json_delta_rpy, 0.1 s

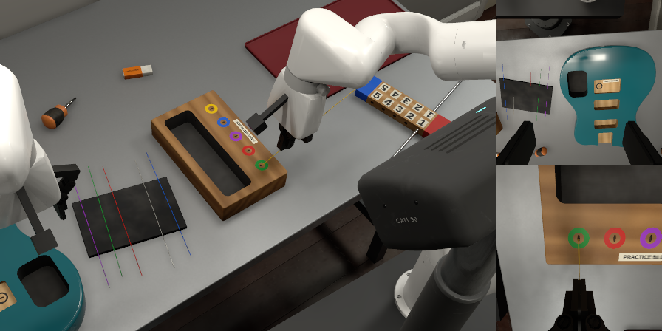R 403 -211 89, -1 12 -99, 100 6 0, 0. L 338 299 288, 0 0 -100, 0 100 0, 89. Camera -248 387 1164, 47 -37 -80, -54 -84 7

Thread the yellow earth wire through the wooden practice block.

{"right": {"position": {"x": 0.0, "y": 2.9, "z": -0.8}}}
